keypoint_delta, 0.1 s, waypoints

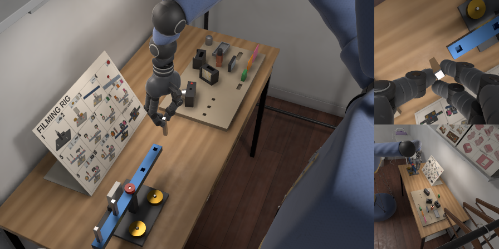R -72 937 901, -3 100 -8, -84 -7 -53, 0, tips 0 -12 176, 15 13 179, -15 4 175. Base. Camera 1156, 0 73 68, 100 0 0

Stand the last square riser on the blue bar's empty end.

R472497458499499497498499498t500508497i500488496m500500500 B500500500
